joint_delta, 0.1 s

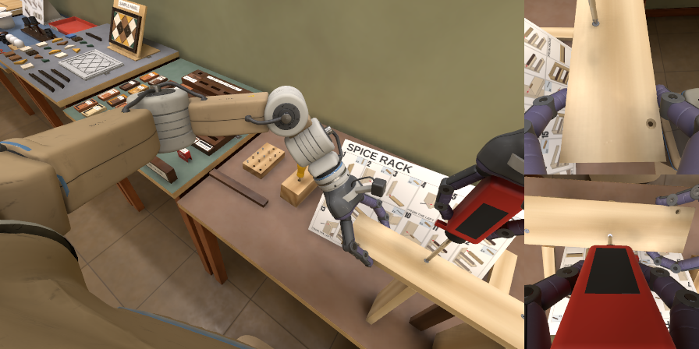R joints 128 4 -118 86 -68 41 86, 401 -112 396, -3 1 -100, 11 99 0, 34, tips 0 -27 144, 0 24 146. L joints 70 20 -76 85 -56 9 143, 394 -28 260, -9 -74 -67, -99 12 0, 72, tips 0 45 146, 0 -44 146. Torso joints 623. Base. Camera 84 41 711, 57 35 -74, 52 -86 0

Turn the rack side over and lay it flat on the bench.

R544508498488486526482485t500540480i500449465 L498502502508501492507485t500456486i500562472
